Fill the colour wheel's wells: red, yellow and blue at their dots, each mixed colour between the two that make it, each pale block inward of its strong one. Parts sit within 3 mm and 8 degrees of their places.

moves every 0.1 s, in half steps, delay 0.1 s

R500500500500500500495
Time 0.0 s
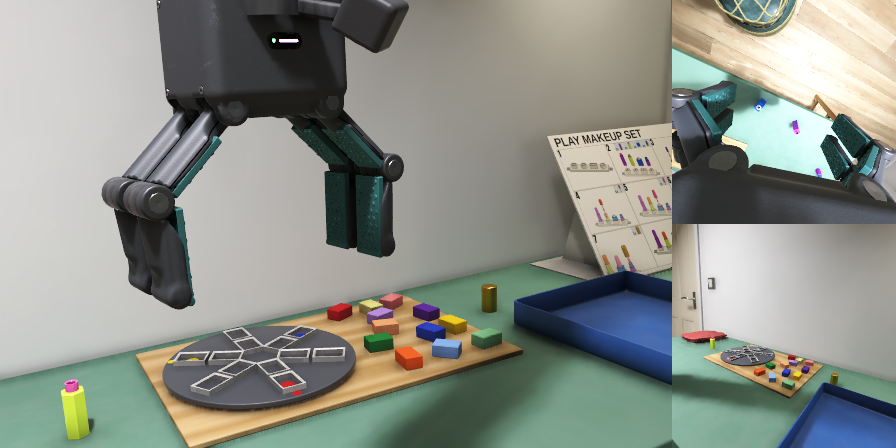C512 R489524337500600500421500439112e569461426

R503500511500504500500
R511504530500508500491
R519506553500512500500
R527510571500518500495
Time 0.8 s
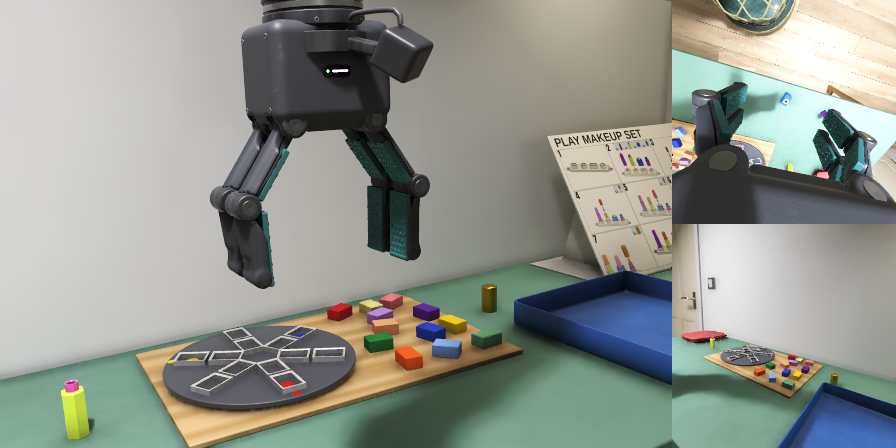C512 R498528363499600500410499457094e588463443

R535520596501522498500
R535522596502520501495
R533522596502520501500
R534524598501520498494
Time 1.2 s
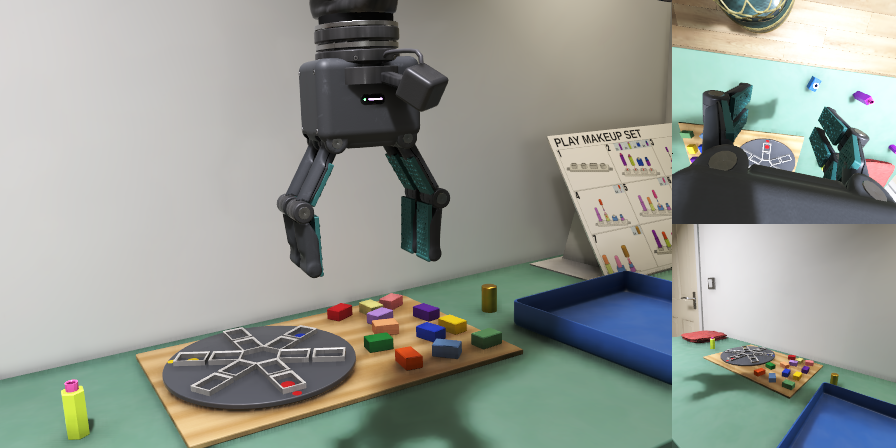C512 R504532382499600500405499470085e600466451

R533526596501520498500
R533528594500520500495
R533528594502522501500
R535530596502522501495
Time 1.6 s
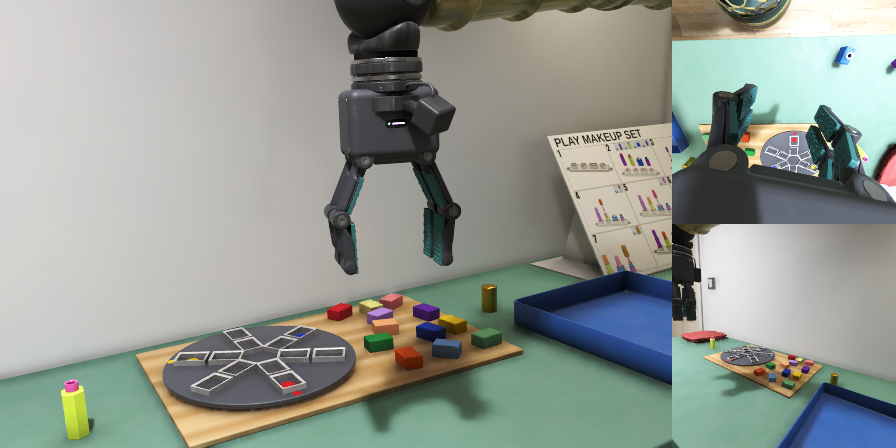C512 R512538403499600500401499485075e615470459

R533532594501520498500
R533534594501520498495
R531536593502520501500
R532538591502520501495e556532521
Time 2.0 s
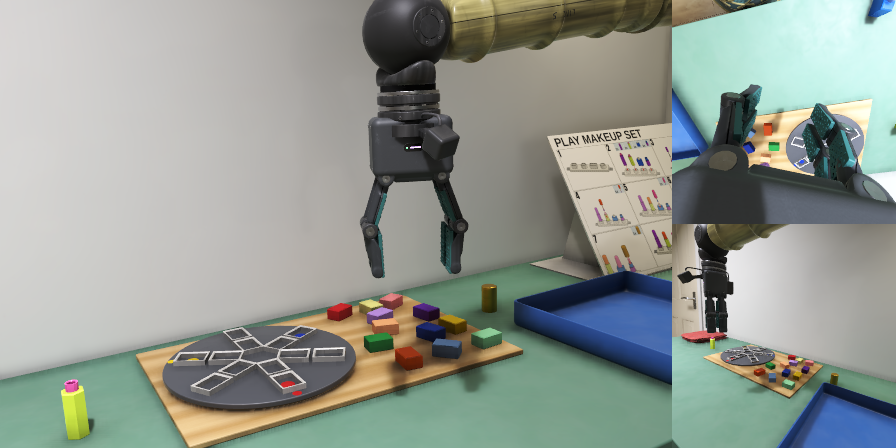C512 R520547426499600500400499502066e632477466

R532542589500520500500e551532518
R530546589500522500500e550532515
R529546584502522501500e544532514
R529550584502520499500
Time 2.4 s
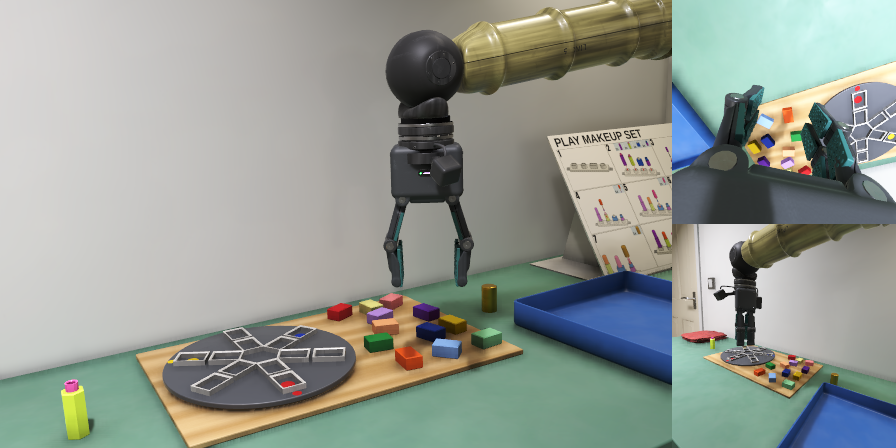C512 R526555443499600500401499516061e641482469

R527556578501520498500
R523556568500520500500
R518548550502518501500
R514540535502516501500
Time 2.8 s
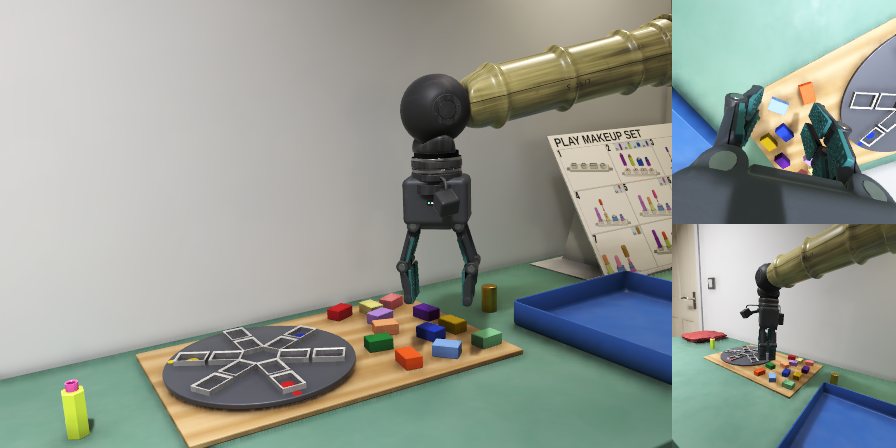C512 R532568460500600500405500532061e649490472

R506526518502512501500
R502510507
hold
hold
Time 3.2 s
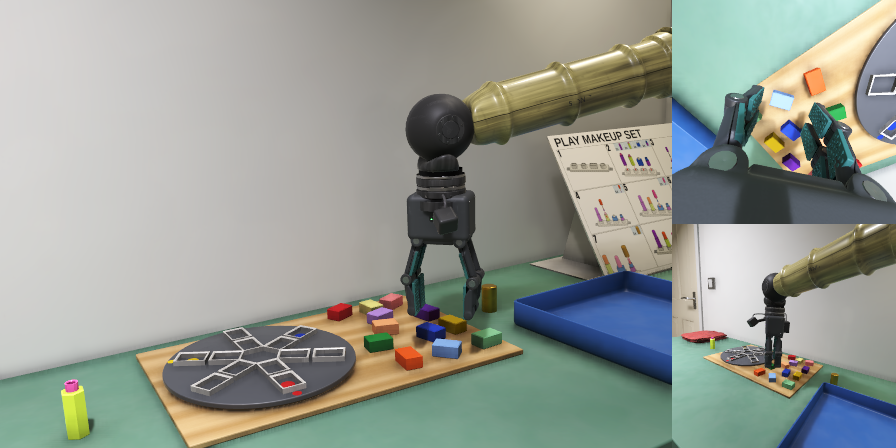C512 R533572463500600500407500537061e650492472

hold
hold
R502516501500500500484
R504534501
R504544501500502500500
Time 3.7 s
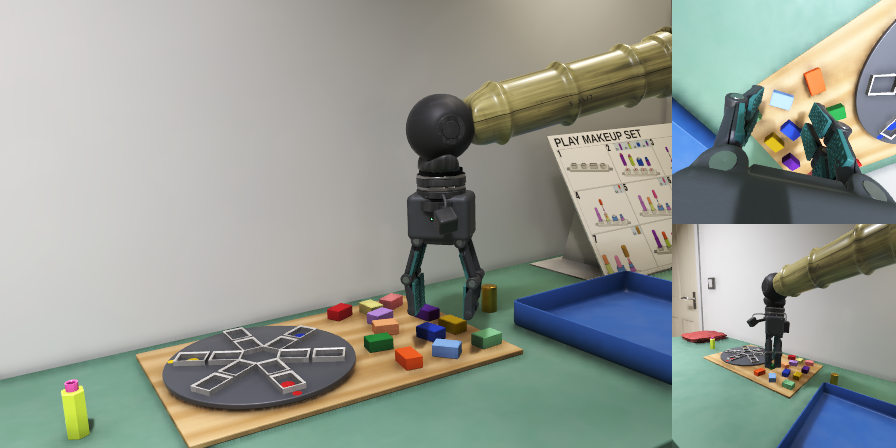C512 R533574463500600501407500537050e650493473

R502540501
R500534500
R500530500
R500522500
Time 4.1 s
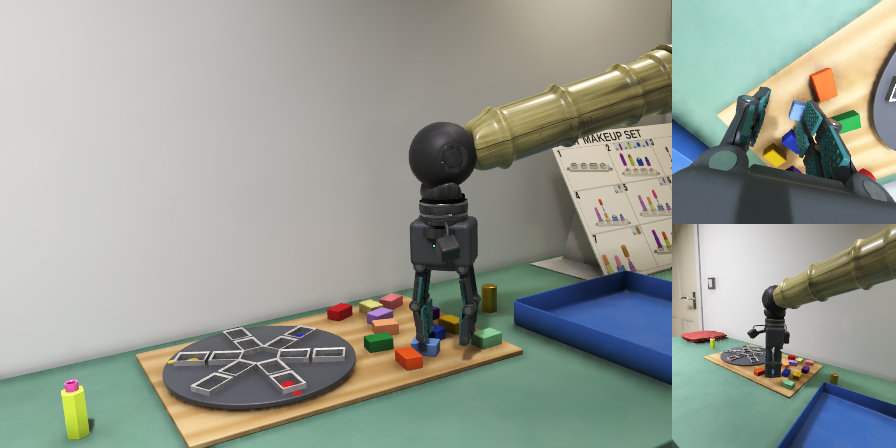C512 R534581463500600501407500538045e649495473

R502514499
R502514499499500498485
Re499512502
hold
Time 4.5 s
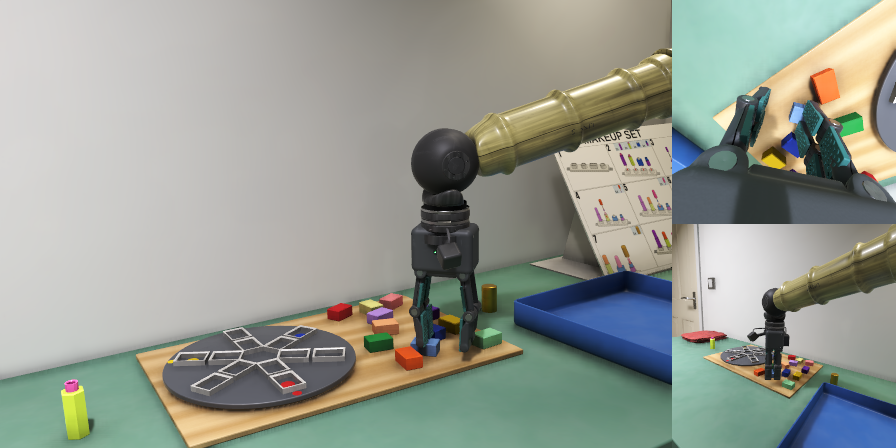C512 R534583463499600501407498538046e650496473

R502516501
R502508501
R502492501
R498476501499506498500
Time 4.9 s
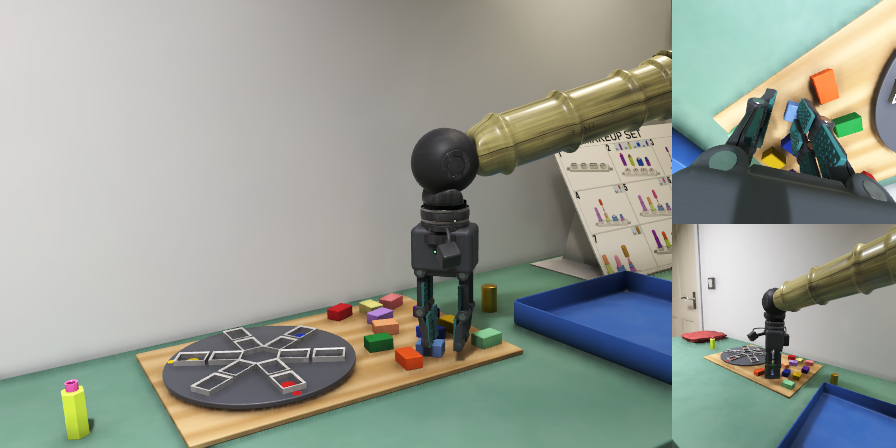C512 R533582463499600501407498538031e650497473

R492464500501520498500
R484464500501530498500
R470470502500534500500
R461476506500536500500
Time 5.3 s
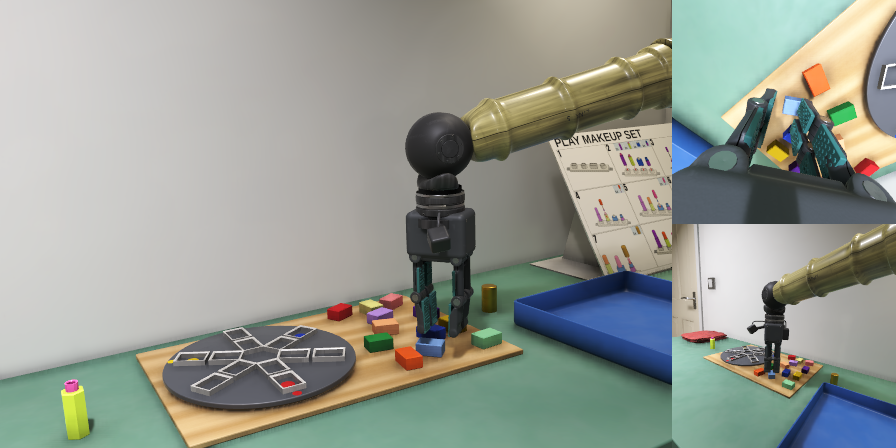C512 R531576463500600501415500552031e647492472

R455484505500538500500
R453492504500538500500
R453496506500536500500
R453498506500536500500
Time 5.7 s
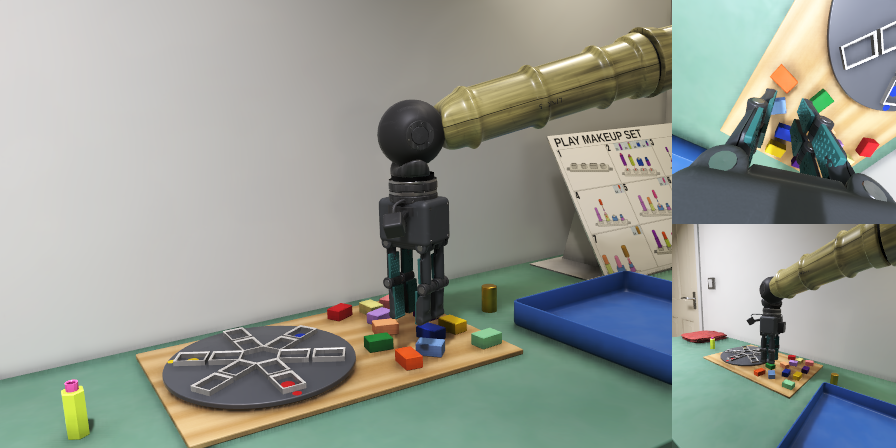C512 R523573464500600500430500571031e640491471

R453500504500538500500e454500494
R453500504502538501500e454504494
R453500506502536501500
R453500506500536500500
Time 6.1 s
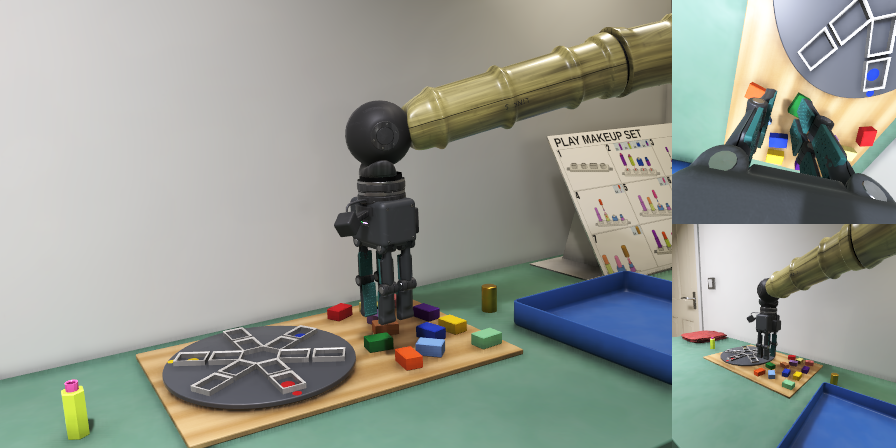C512 R513573466501600500453500588031e629490470

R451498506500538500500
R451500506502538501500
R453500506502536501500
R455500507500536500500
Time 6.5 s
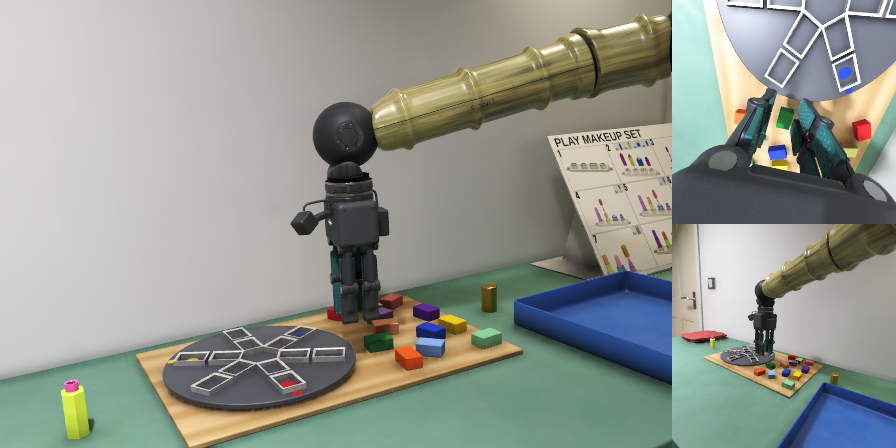C512 R501573467501600500482500598031e616490467

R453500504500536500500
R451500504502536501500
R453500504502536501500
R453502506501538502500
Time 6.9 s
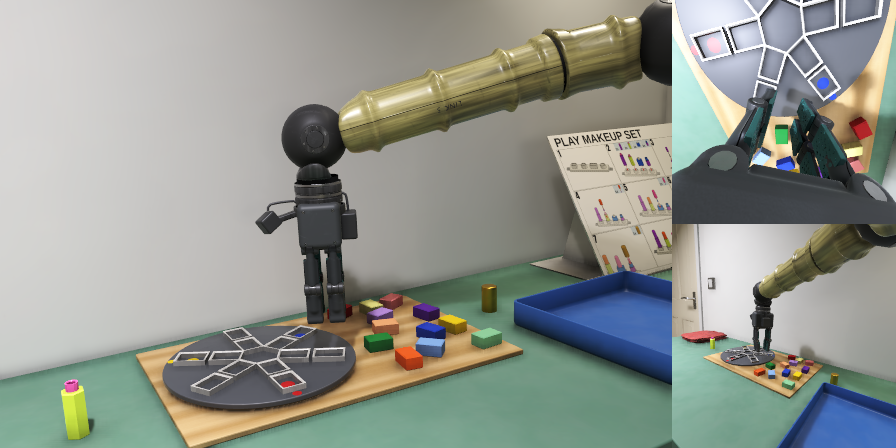C512 R492573468501600500506500600031e608490464

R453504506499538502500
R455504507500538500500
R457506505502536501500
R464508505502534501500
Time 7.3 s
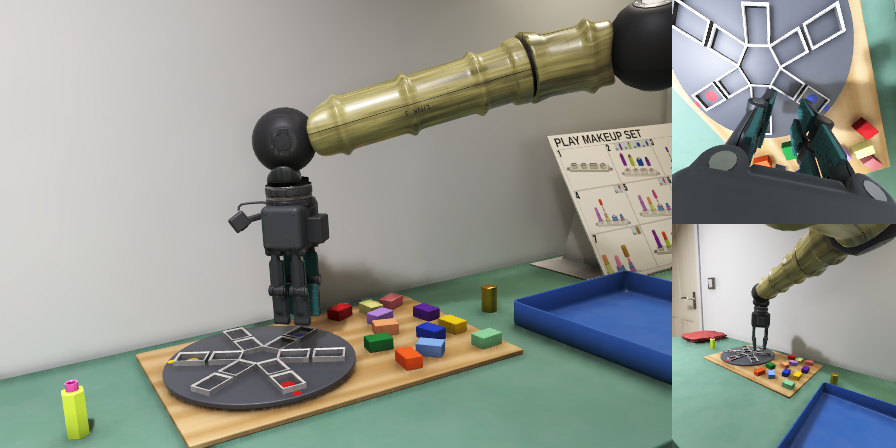C512 R481574470501600500537500593031e596492459

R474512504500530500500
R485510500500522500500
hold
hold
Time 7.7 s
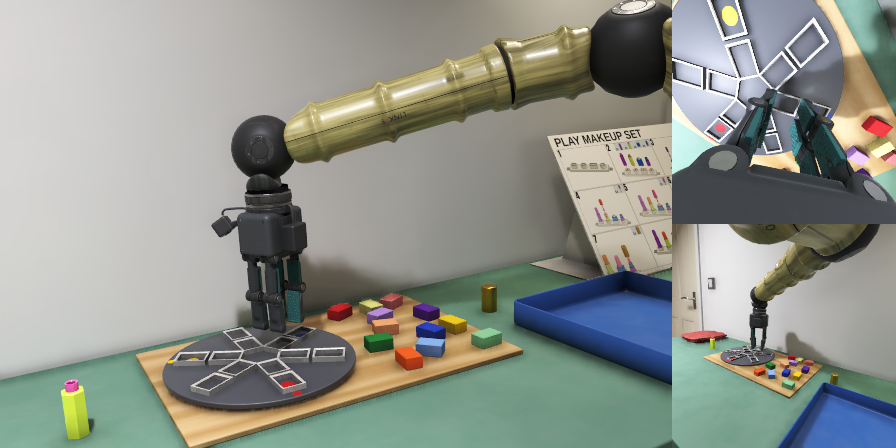C512 R476576471501600500555500584031e592493457

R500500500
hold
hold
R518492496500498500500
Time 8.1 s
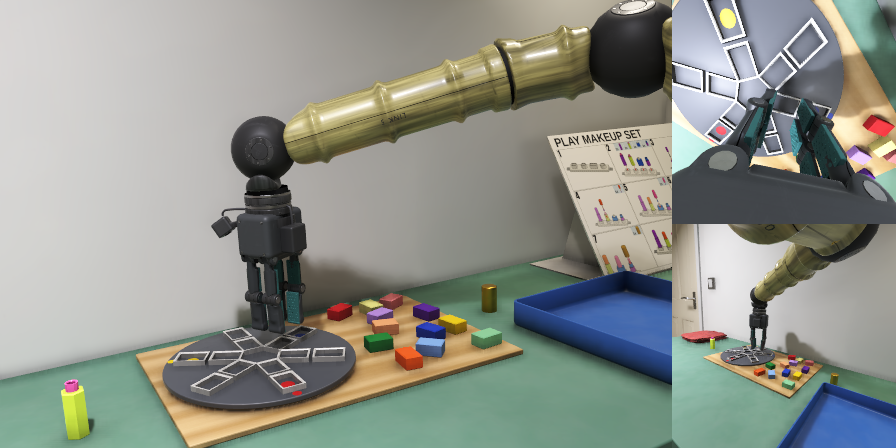C512 R476576471501600500554500584031e592493458

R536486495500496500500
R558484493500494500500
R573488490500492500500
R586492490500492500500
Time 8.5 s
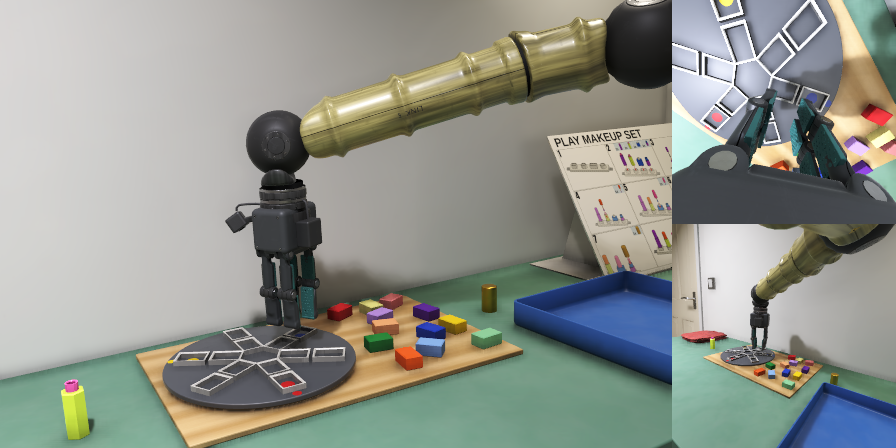C512 R483574470501600500552500585031e599490460

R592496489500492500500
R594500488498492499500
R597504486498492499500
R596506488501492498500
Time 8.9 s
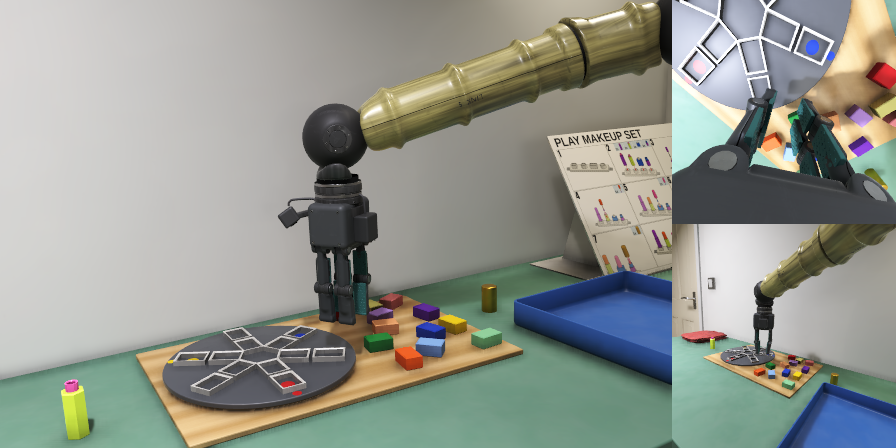C512 R505573467500600500546500589031e623485467

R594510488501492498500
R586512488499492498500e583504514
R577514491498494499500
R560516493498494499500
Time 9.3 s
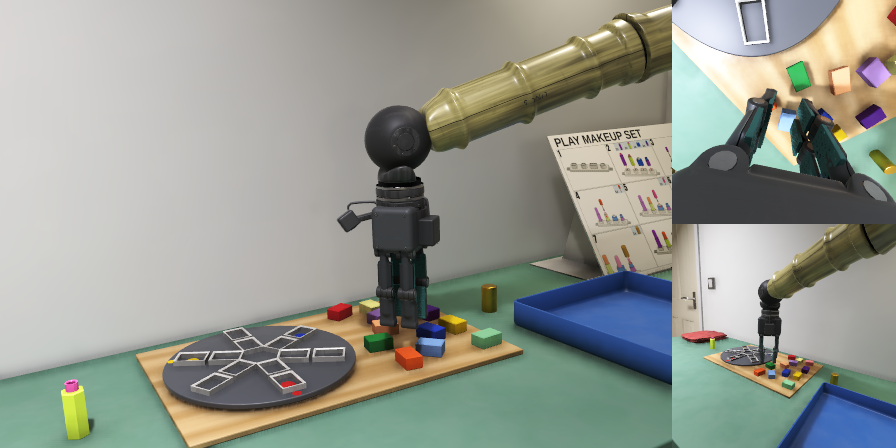C512 R524575464500600501541499591031e641485470

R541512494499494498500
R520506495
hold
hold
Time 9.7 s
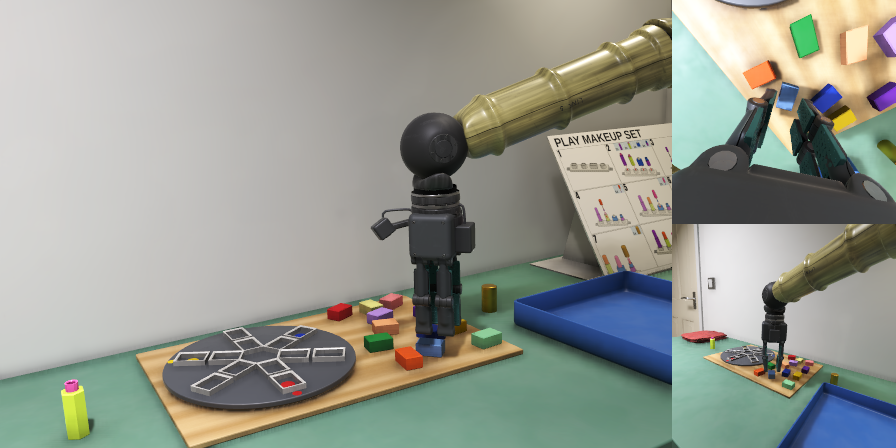C512 R531577464500600500538500593031e645485470

hold
R500510500500498500503
R502522501
R502528501500498500500
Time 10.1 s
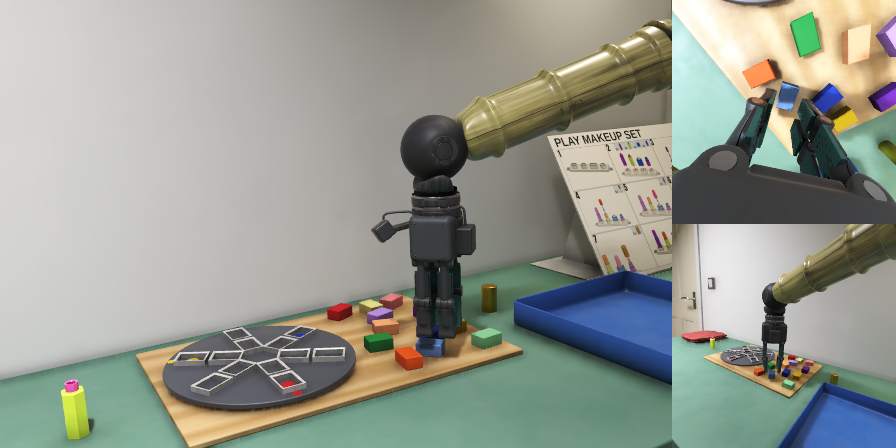C512 R532580464501600500537500593034e645486471

R502526501
R500520500
R500512500
hold
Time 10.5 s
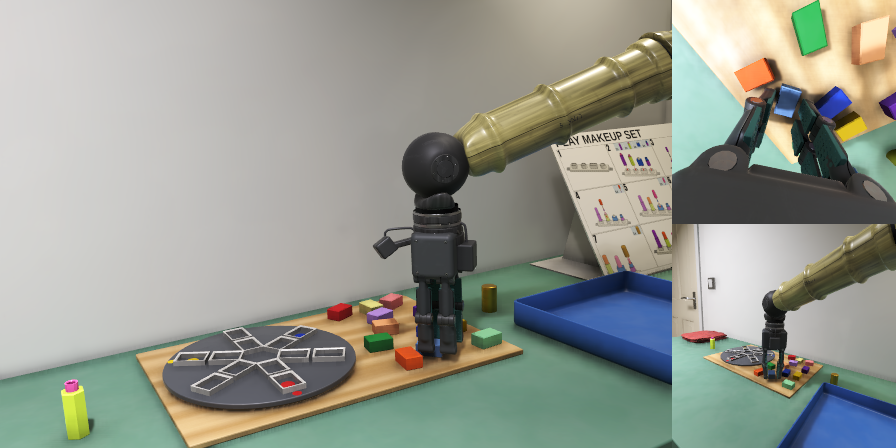C512 R532584464501600500537500593034e645488471

hold
R498500499500500500483
hold
hold
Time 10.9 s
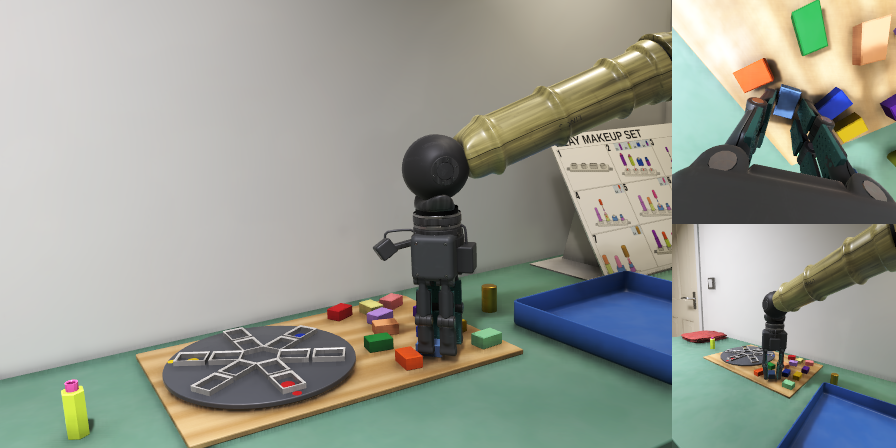C512 R532585464501600500537500593024e644488471

hold
R500496500
R500482500
R500468500500502500490
R496462499500512500500
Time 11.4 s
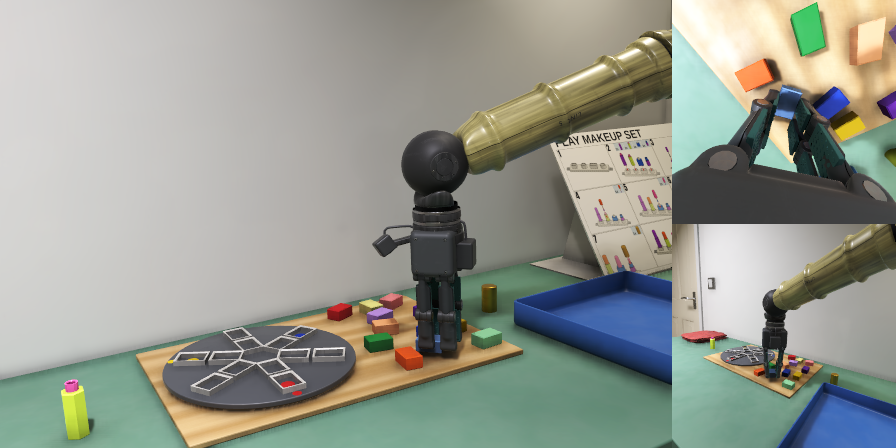C512 R532582464501600500537500593023e645487471

R490464499500526500500
R475470500501534498500
R464474503501536498500
R456482501500536500500
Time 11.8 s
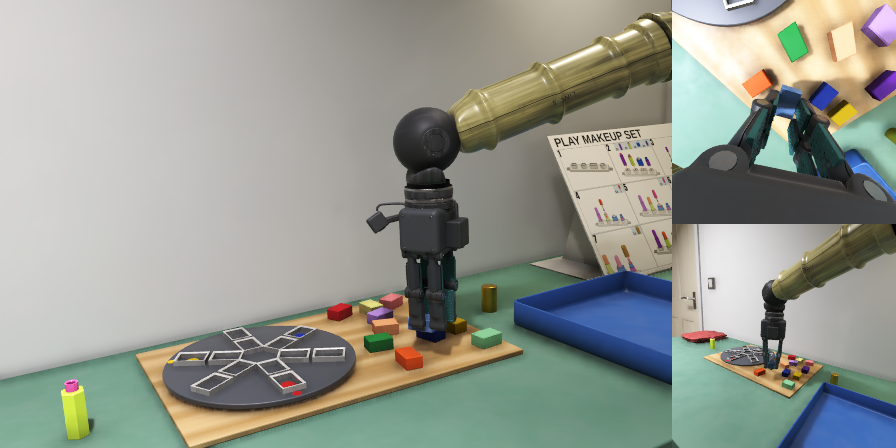C512 R528575464501600500554500584023e643483470

R454488502502536501500e458498495
R454494502502538501500e458500495
R452498502500538500500e455496492
R452498502500538500500
